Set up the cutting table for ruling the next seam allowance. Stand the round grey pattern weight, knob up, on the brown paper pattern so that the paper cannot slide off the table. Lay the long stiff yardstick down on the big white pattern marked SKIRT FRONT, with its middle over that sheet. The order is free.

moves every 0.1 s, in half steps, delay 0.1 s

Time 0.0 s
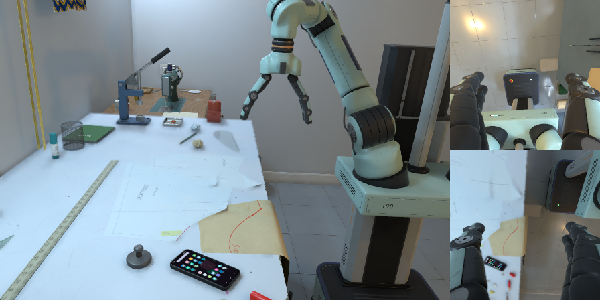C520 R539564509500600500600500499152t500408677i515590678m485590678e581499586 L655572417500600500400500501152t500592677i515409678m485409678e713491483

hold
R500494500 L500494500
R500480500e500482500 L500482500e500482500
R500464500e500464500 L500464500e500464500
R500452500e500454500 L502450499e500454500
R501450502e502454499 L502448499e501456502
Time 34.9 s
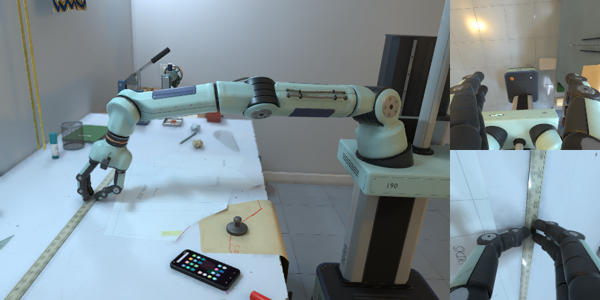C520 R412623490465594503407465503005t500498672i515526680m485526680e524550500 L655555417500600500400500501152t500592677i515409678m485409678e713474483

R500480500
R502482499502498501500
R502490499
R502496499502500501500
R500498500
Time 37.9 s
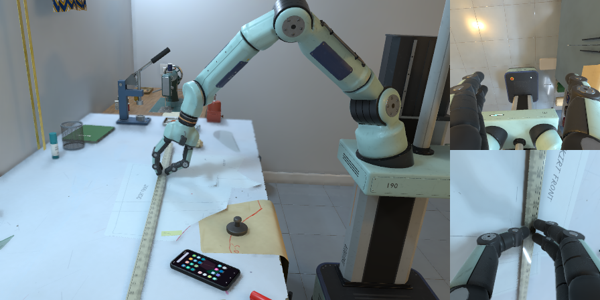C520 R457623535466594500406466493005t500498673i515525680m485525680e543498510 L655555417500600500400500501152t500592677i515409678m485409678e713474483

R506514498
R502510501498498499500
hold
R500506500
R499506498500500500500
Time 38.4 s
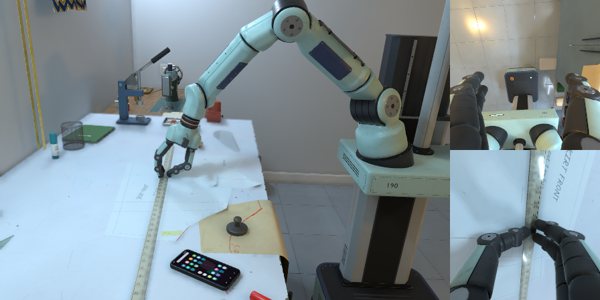C520 R458624535466594498406466494005t500499672i515526680m485526680e542499511 L655555417500600500400500501152t500592677i515409678m485409678e713474483

hold
hold
Rt500500501i500514500m500514500
Rt500500501
Rt500499500i500515500m500514500
R500502500i500514500m500514500
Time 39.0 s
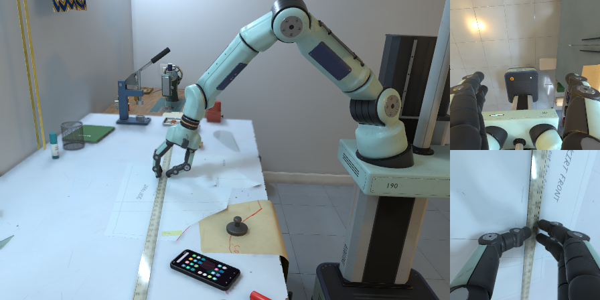C520 R458625535466594498406466493015t500501671i515538680m485538680e542499511 L655555417500600500400500501152t500592677i515409678m485409678e713474483

Ri500506500m500506500
Ri500502500m500502500
Ri500498500m500498500
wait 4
R500488500
R500472500
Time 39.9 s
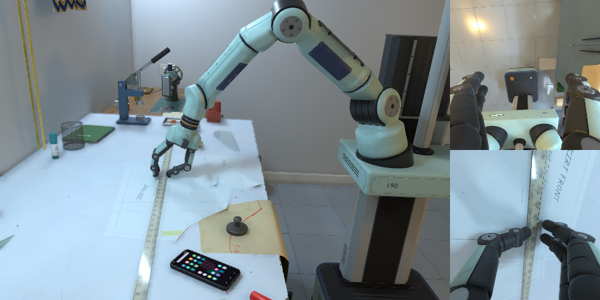C520 R458624535466594498406466494021t500500671i515543680m485543680e542499511 L655555417500600500400500501152t500592677i515409678m485409678e713474483

R502456499
R504452501i500501499m500501499
R504466501
Ri500501499
Ri500501499m500501499
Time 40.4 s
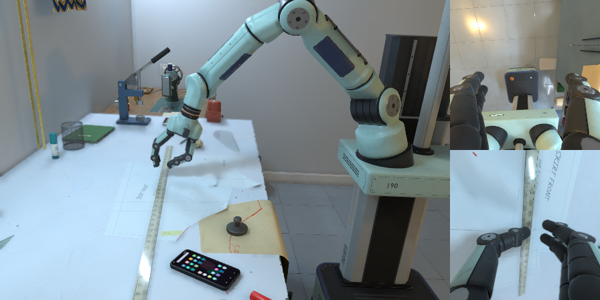C520 R459615535466594498406466494022t500499671i515544679m485543679e546494511 L655555417500600500400500501152t500592677i515409678m485409678e713474483

hold
R502494499t500481504i500484499m500484499
R519468501t500471505i500487500m500488500
R538440501t500471504i500493499m500493499
R557428504t500475502i500504500m500504500
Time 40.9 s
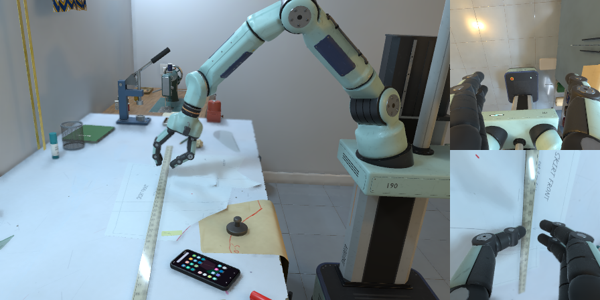C520 R461611535466594498406466493032t500479676i515533678m485533678e551488513 L655555417500600500400500501152t500592677i515409678m485409678e713474483

R570434504t500482501i500509500m500509500
R568446503t500485500i500511500m500511500
R559456503t500487500i500512500m500512500e565446556
R553460503t500488500i500512500m500512500e560454568
R543466504t500488500i500512500m500512500
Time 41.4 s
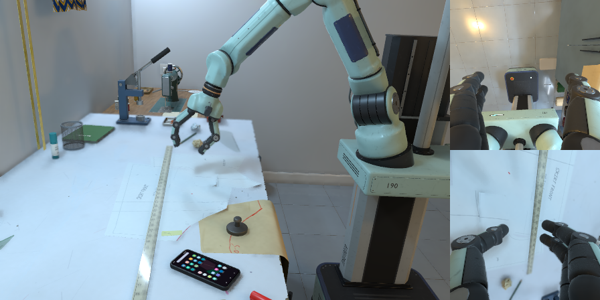C520 R477596536465594498406465494071t500452677i515546678m485546678e570472526 L655555417500600500400500501152t500592677i515409678m485409678e713474483

R536472502t500488500i500512500m500512500
R532476501t500488500i500512500m500512500
R521484500t500489500i500512500m500512500
Rt500489500i500512500m500512500
Rt500488500i500512500m500512500
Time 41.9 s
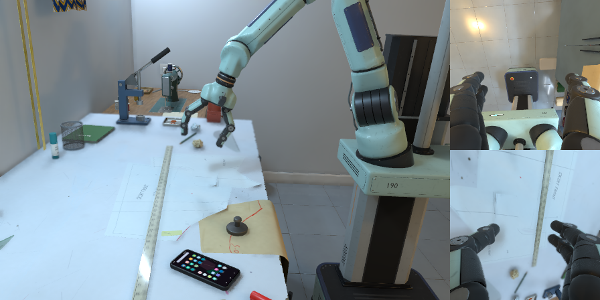C520 R485590537466594498406466494106t500435677i515563679m485564678e578468539 L655555417500600500400500501152t500592677i515409678m485409678e713474483

R500500500500500500500t500488500i500512500m500512500
Rt500488500i500512500m500511500
Rt500489499i500511499m500511499
Rt500489499i500511499m500511499
Rt500494501i500511500m500510500
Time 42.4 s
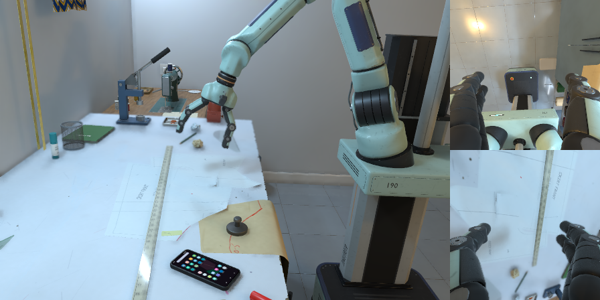C520 R485590537466594498406466494142t500417677i515581678m485581678e578468539 L655555417500600500400500501152t500592677i515409678m485409678e713474483

R500500500m500508500
Rt500496500i500503500
Rm500501500
hold
hold
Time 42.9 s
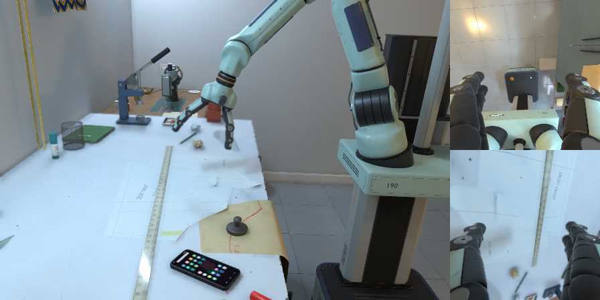C520 R485590537466594498406466494152t500408677i515590678m485591678e578468539 L655555417500600500400500501152t500592677i515409678m485409678e713474483

hold
hold
hold
hold
hold
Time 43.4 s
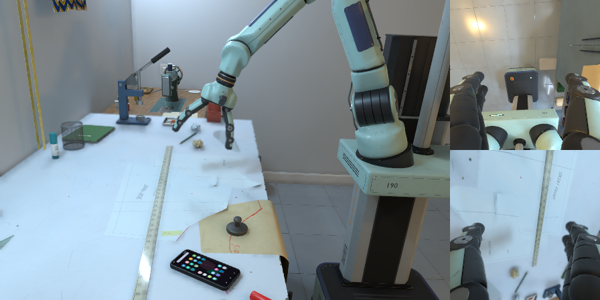C520 R485590537466594498406466494152t500408676i515590678m485591678e578468539 L655555417500600500400500501152t500592677i515409678m485409678e713474483

hold
hold
hold
hold
hold
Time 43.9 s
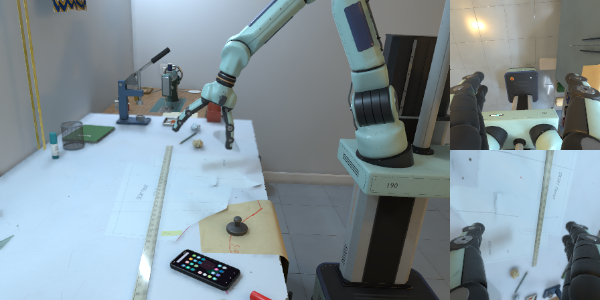C520 R485590537466594498406466494152t500408676i515590678m485591678e578468539 L655555417500600500400500501152t500592677i515409678m485409678e713474483

done
